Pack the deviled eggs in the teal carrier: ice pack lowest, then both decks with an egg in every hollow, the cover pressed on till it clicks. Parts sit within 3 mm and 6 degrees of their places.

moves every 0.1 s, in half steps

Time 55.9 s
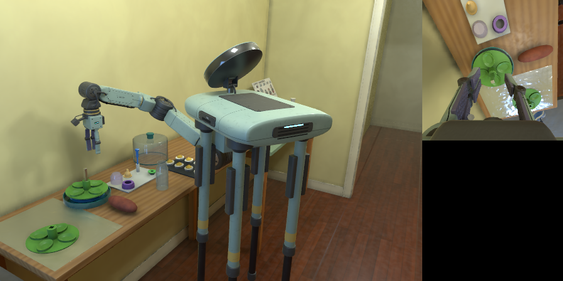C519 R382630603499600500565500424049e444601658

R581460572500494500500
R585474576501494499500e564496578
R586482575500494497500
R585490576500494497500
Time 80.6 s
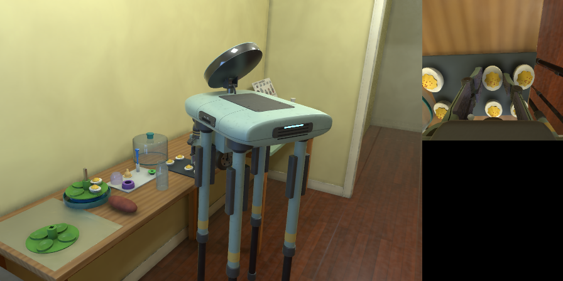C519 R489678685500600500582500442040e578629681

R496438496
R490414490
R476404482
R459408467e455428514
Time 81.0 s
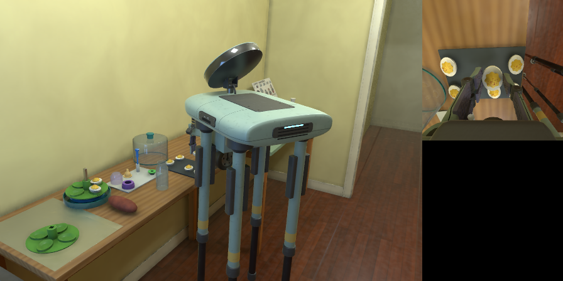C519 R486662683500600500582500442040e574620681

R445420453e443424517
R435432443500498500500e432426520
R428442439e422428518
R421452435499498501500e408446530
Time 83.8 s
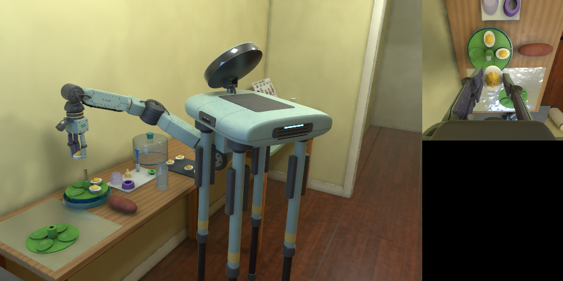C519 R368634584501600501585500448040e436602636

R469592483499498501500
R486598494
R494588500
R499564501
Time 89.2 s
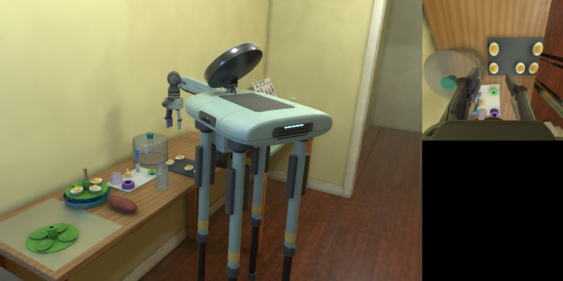C519 R457634696499600499583500445053e539607697

R541576547e561520487
R528588531e547528493
R514594514501502499500
R504592507
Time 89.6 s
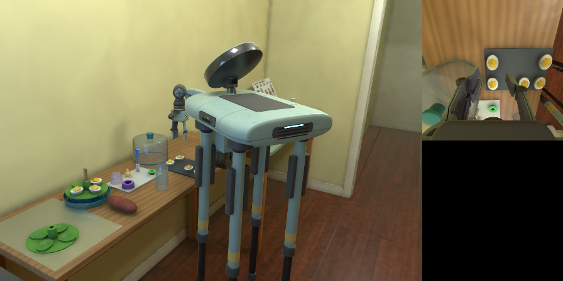C519 R463651702500600500583500444053e549614696

R501572501
R500548500
R500524500
hold
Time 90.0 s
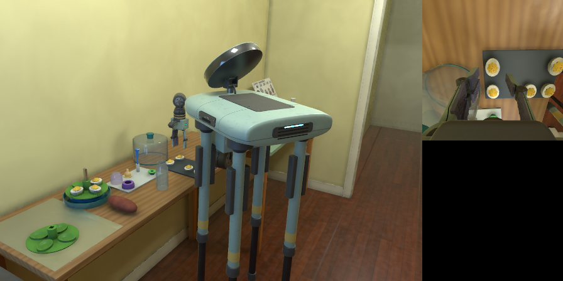C519 R463662702500600500583500444053e551619697

hold
hold
hold
R500518500500502500500
R499536499500504500500
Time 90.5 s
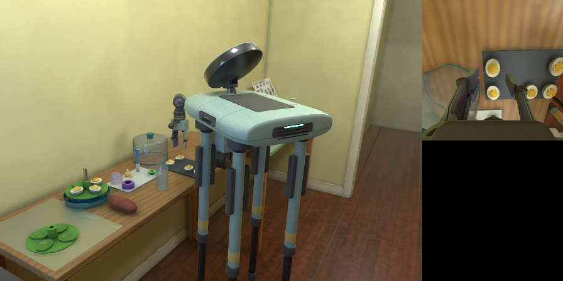C519 R463665702500600500582500443053e551620697

R499550499500504500500
R501552499500504500500
R501550499
R500540500
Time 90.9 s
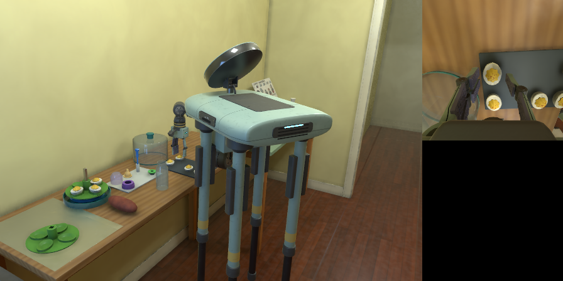C519 R463675702500600500581500441053e552625698

R500532500
R500524500
R500512500
hold
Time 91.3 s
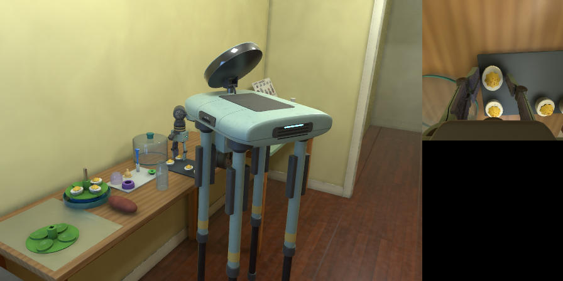C519 R463679702500600500581500441053e552627699

R500500500
hold
R500500500500500500486
hold
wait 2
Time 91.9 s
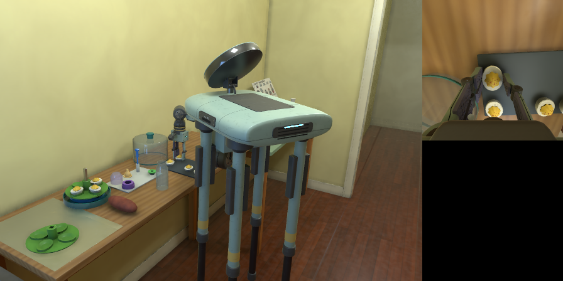C519 R463679702500600500581500441040e552627699

hold
R500500500500500500497
R500496500
R500476500500500500496
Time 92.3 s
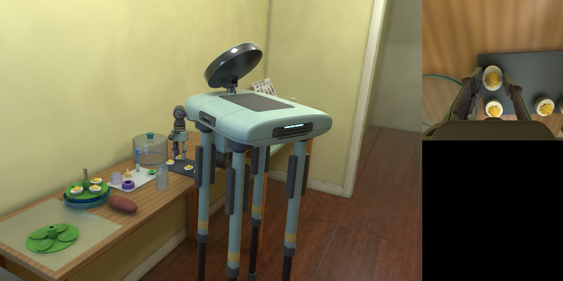C519 R463678702500600500581500441040e552627699

R501454499500500500509
R510436487500492500500
R517424475500482500500
R518418456500474500500
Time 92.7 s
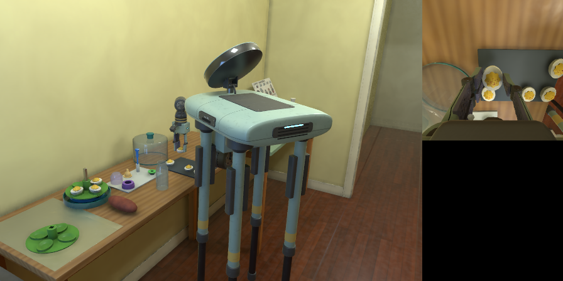C519 R465664698500600500586500448040e553622697

R516416439500470500500
R501422425499470499500
R483426418499470499500
R458440418499470499500
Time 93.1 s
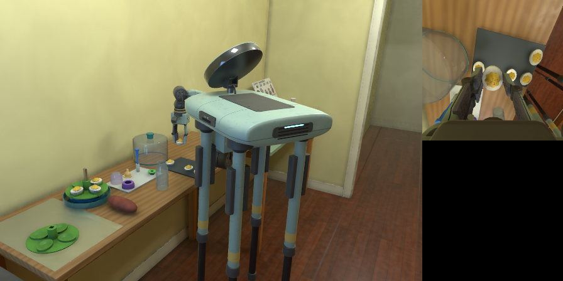C519 R464648682500600501595501468040e551614695

R438450421499468499500
R424462427499468499500
R417468428499470501500
R414474434499472501500
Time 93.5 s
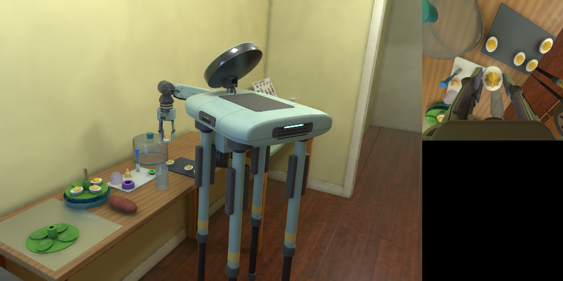C519 R448640667501600500599499490040e531605698

R411478436499470501500e394466496
R407482435499470501500e387474492
R405484436500470503500e374502496
R404486438500470503500e370512492
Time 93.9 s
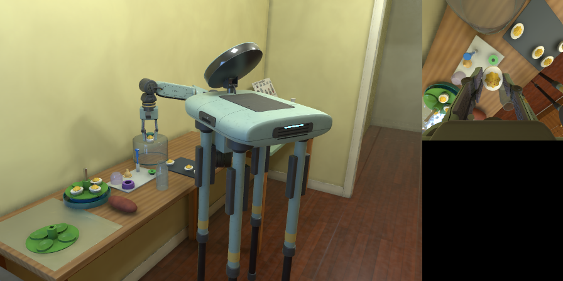C519 R428636653500600500599500512040e506600697

R405488439499470501500
R405490439501470501500
R405492439501470501500
R405494439500470503500
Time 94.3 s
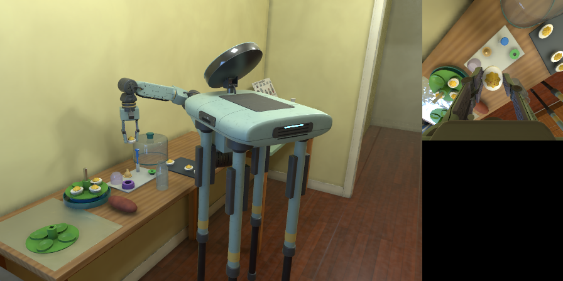C519 R410634642501600500595499531040e481600690

R405496439500470503500
R405498439500470503500
R405502436500470503500
R405506436500470503500
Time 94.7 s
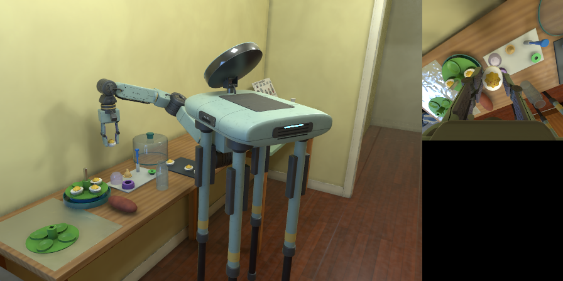C519 R388633627501600500584499554040e460601677

R407510435500470503500
R409520435500470503500
R414530436500470503500
R422544436500470503500
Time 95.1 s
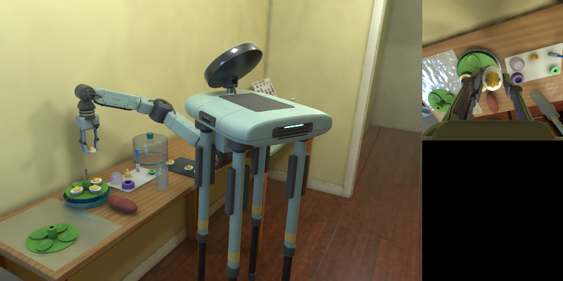C519 R369638612501600500570500571040e443605659

R433558436500470503500
R450572445500472503500e463530452
R467580456501474501500e477528472
R483568472499480501500
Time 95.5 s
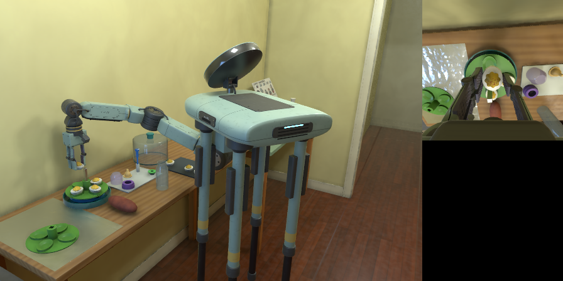C519 R360653601500600500555499584040e435612648

R492550486499486501500
R497526494
R500510500500498500500
hold
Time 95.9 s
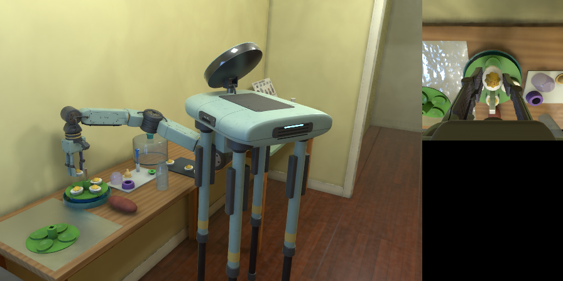C519 R360658600500600500551500586040e434615648

hold
hold
R500518500
R500538500
R500548500
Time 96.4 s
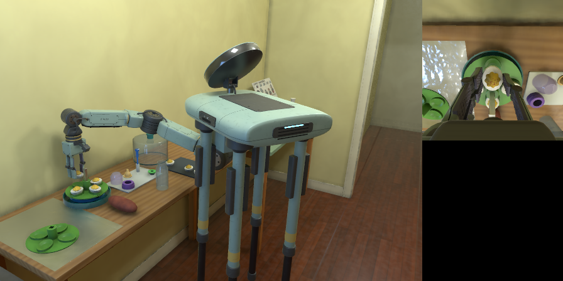C519 R360662600500600500551500586040e434617649

R501544501
R500534500
R500524500500500500510
R500514500500500500509
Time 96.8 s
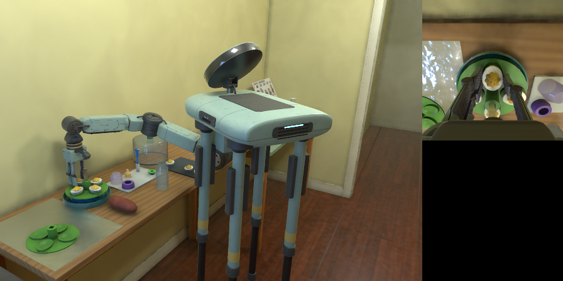C519 R360669600500600500551500586041e433620651

hold
hold
hold
hold
R500478500
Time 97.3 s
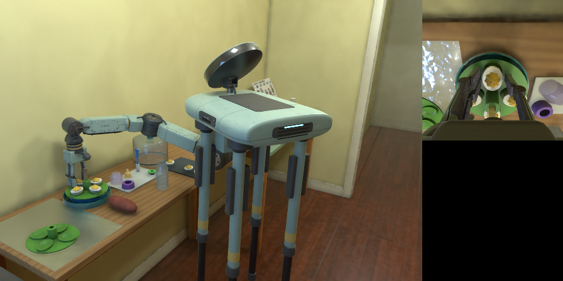C519 R360670600500600500551500586049e433620651

R500456497
R497440492
R494434483
R489438463
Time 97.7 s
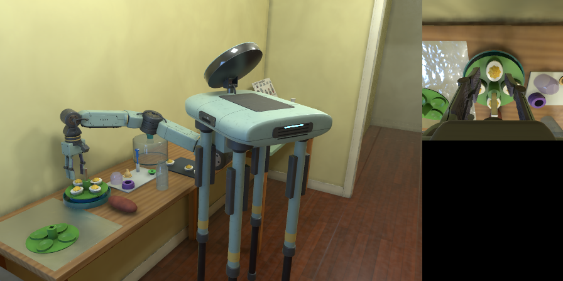C519 R359659598500600500551500586049e433615647

R487446442
R491468429
R501492428
R516516431
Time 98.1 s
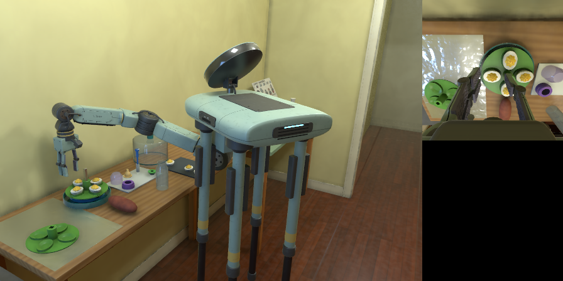C519 R358651585500600500551500586049e430613633

R527530439
R527532453
R520526469
R508514486
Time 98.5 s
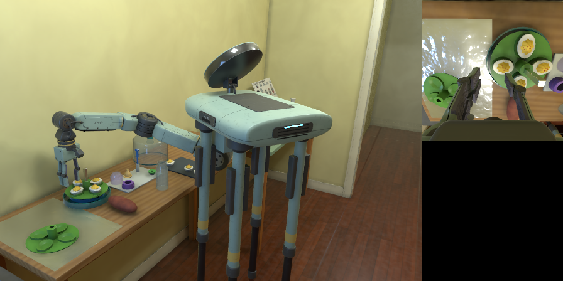C519 R363657574500600500551500586049e430615632

hold
hold
B499501500
B492505500
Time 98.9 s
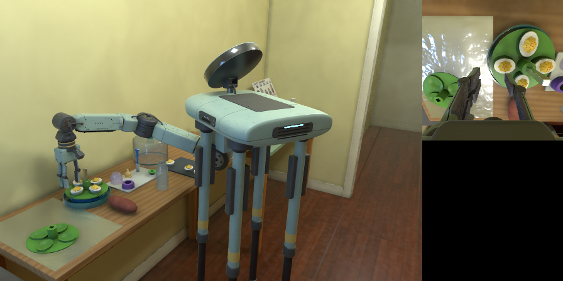C519 R363658574500600500551500586049e429615632

B480513500
R501500496 B466521501
B457526501
B455528500
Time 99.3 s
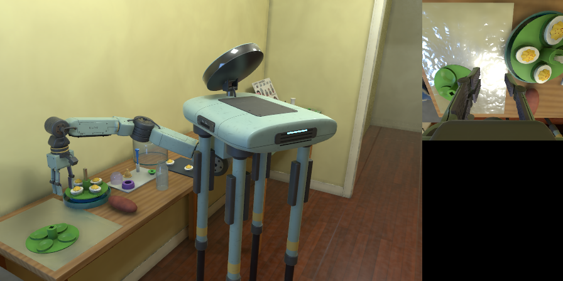C519 R362658556500600500551500586049e429615617

B460525500
B470519500
B483510500
hold
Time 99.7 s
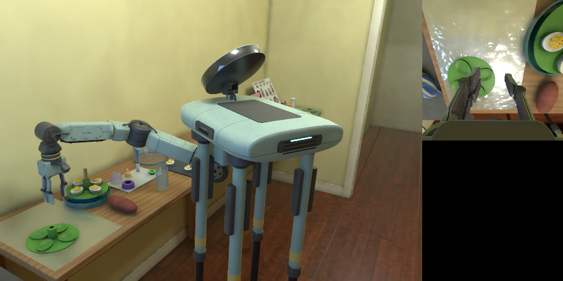C519 R361658542500600500551500586049e428615601

hold
hold
hold
hold
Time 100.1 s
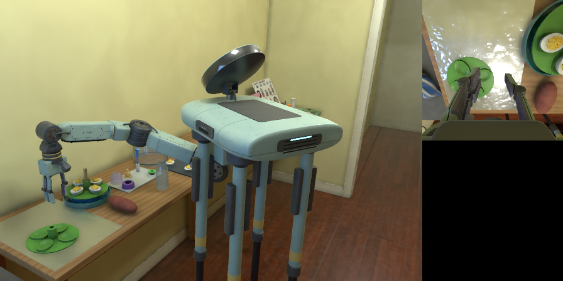C519 R361658544500600500551500586049e428615602

hold
R500498497500500500505
R503492477500496500500
R507486453500492500500
R510486425500488500500
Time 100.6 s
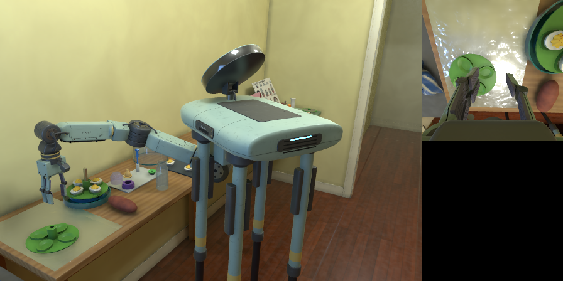C519 R362656539500600500549500587054e427615598

R511492407500484500500
R511512409500484500500
R510532425500486500500
R506540452500488500500
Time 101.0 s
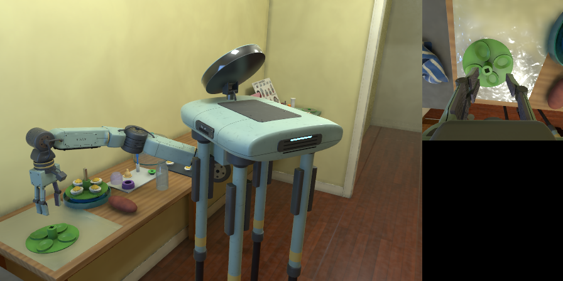C519 R364658521501600500539500592054e426616583

R503538475499492501500
R501524493
hold
R500500500500500500500
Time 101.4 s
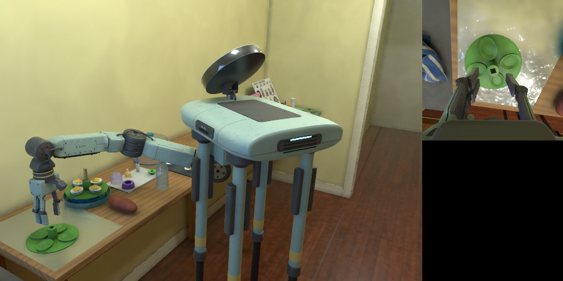C519 R365664517500600500535500593054e426619582

hold
hold
hold
R499522501
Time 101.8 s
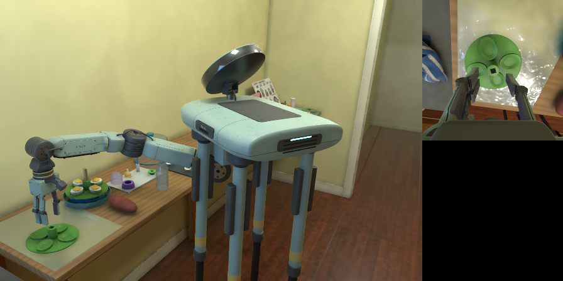C519 R365664517500600500535500594054e426619582

R499542501
R500550503
R500544500
R500538500
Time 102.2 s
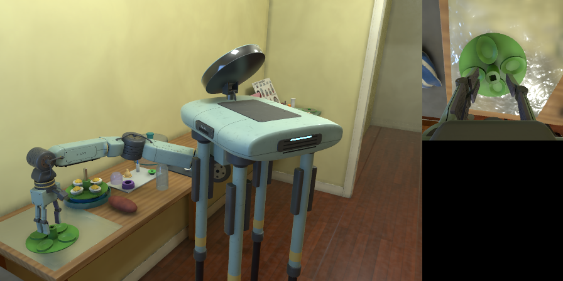C519 R365673518500600500535500593054e424623584

R500534500
R500522500
hold
hold
hold
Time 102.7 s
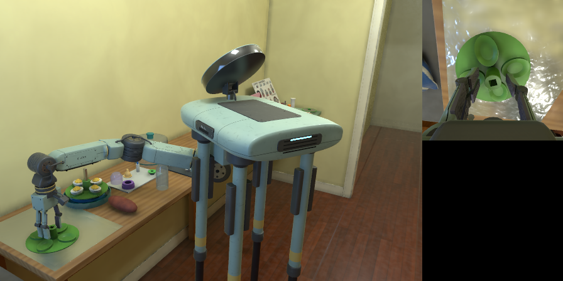C519 R365677518500600500535500594054e424625585

R500500500500500500467
hold
hold
hold
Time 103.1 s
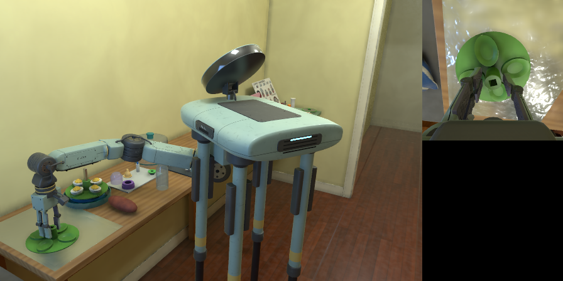C519 R365677518500600500535500594038e424625585

hold
hold
hold
hold
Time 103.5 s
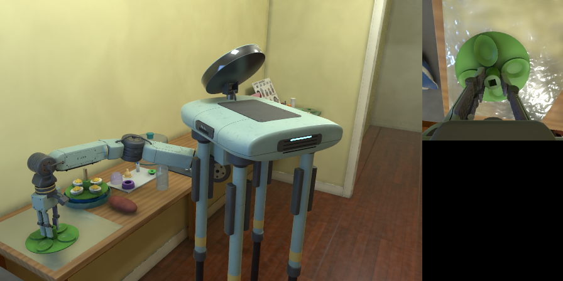C519 R365677518500600500535500593030e424625585

hold
hold
R500486500
R500462500
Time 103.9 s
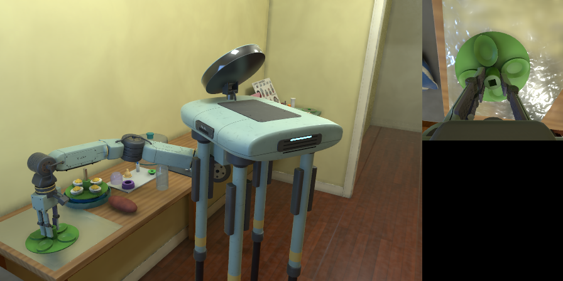C519 R365677518500600500535500593030e424625585

R501432504500508500500
R504406513500526500500
R508396531500540500500
R514400554500546500500
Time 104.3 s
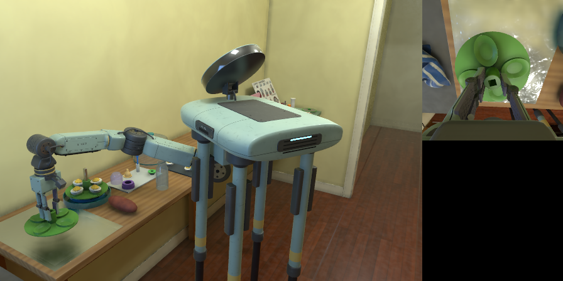C519 R365659521500600500550500586030e426616585

R521418575500548500500
R527432589501548499500
R528448599501548499500
R531458605501548499500
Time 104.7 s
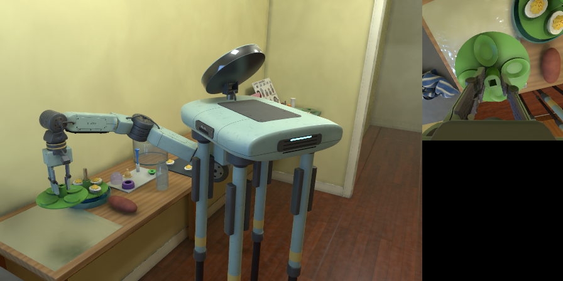C519 R371644538499600500577501564030e431607602

R530468606500548497500
R531472610499548499500
R531478610500548500500
R532482609501548499500
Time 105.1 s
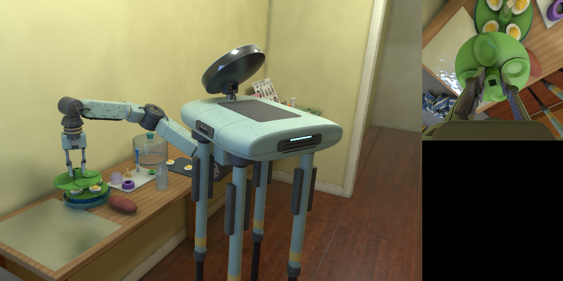C519 R377638561499600500594501533030e440602622

R531486610500548497500e545502582
R532492615500548497500e549508583
R531496613501548499500
R531496613501548499500
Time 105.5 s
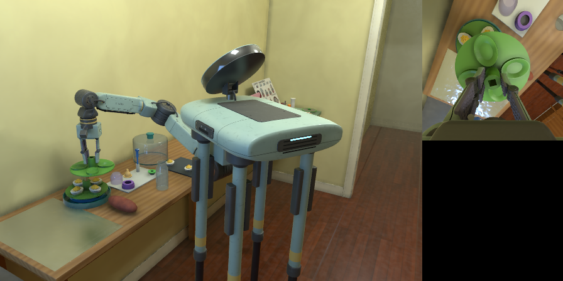C519 R384636585500600500600500498030e451601639

R531496608500546500500
R531496608500546500500
R525496591500540500500
R520498565501528499500
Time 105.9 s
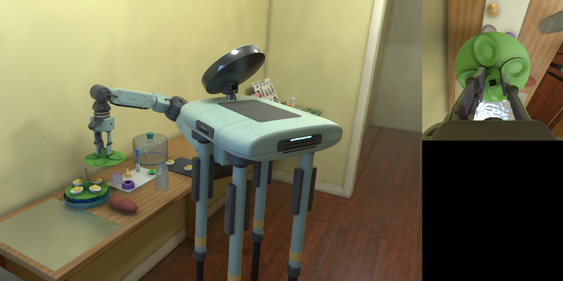C519 R390635607499600500594501466030e465600651

R510498535501516499500
R504500516
hold
hold
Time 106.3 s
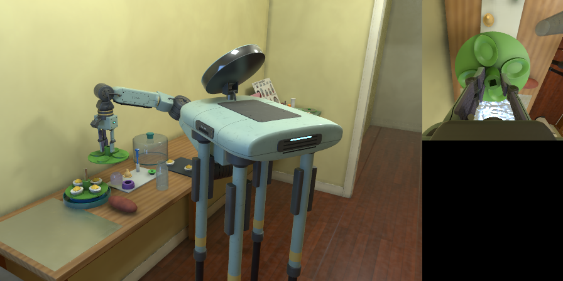C519 R392635611500600501591500459030e468600653

hold
hold
hold
R500498500
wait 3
R484502487500508500500
R469504472500516500500
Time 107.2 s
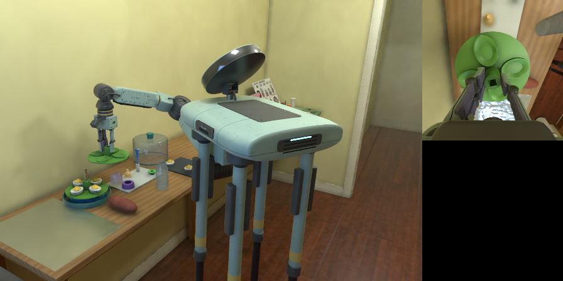C519 R391635611500600500591500458030e467600652

R449506455500526500500e443510463
R438508446500532500500e431522456
R434510442500534500500
R436508445500532503500
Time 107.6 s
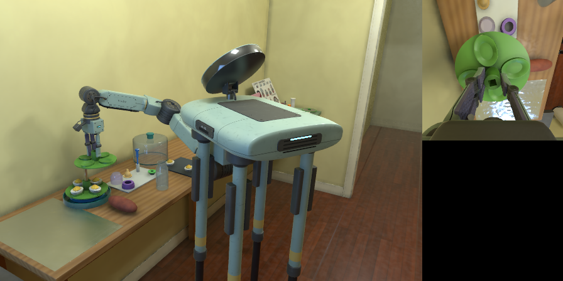C519 R379637600501600500580499439030e453602643

R451504456500526503500
R466504472500518503500
R482512484499510501500
R494522494
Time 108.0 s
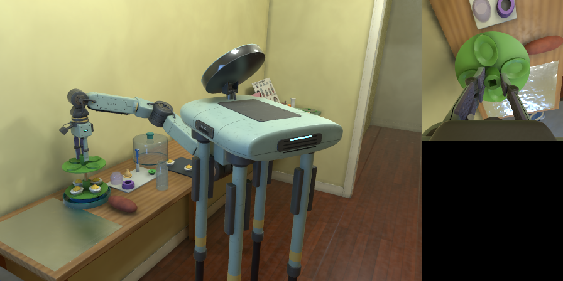C519 R371639593500600500570500429030e447603635

R500526500500500500500
R500524503
R500514500
hold
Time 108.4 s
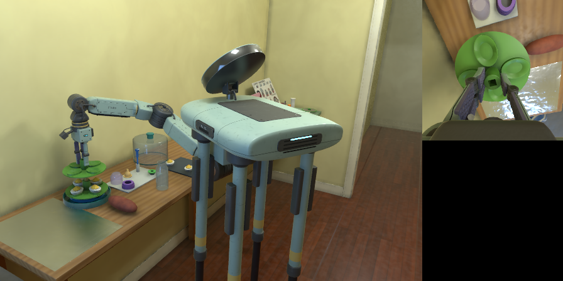C519 R371643593500600500570500429030e447605636

hold
hold
R499516501
R499534501
R499548501
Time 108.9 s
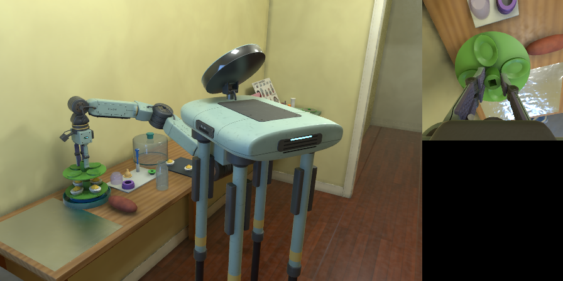C519 R371647593500600500570500429030e446606637

R499548501
R499540501
R499528501500500500519
R499514501
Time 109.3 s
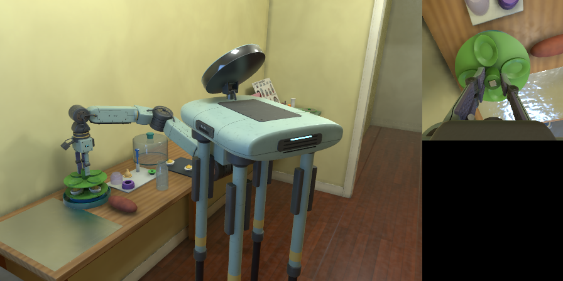C519 R371655593500600500570500429031e446609640

hold
hold
hold
hold
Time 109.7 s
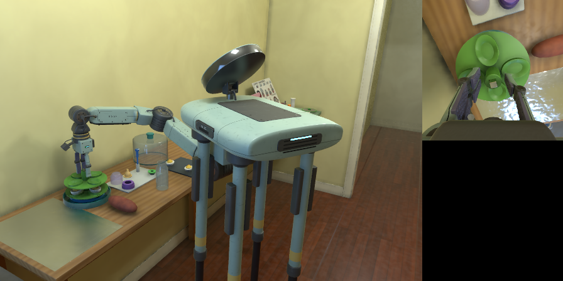C519 R371655593500600500570500429049e446610640

hold
hold
R501476501500500500504
R504450501500498500500
R513424507
